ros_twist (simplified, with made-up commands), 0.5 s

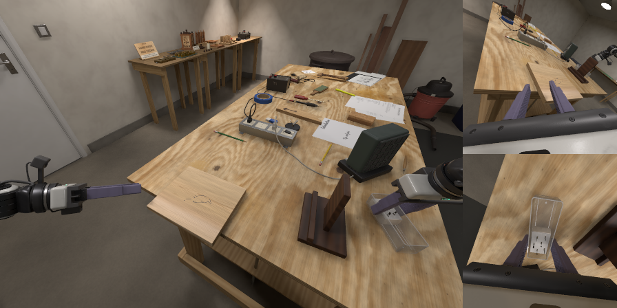R 453 -428 32, 30 -2 -95, 6 100 0, 53. L 508 274 58, 41 -86 -31, -61 -51 60, 48. Base. Head 0 39. Camera 156 0 470, 78 0 -63, 0 -100 0

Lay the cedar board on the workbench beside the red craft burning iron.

right_twist: {linear: {x: 0.000, y: 0.000, z: 0.000}, angular: {x: 0.00, y: 0.00, z: 0.00}}
right_gripper: {position: 0.050}
left_twist: {linear: {x: -0.058, y: 0.020, z: -0.059}, angular: {x: -0.76, y: 0.89, z: -0.02}}
left_gripper: {position: 0.048}
cmd_vel: {linear: {x: 0.000, y: 0.000}, angular: {z: 0.000}}
head: {pan: 0.00, tilt: 0.00}
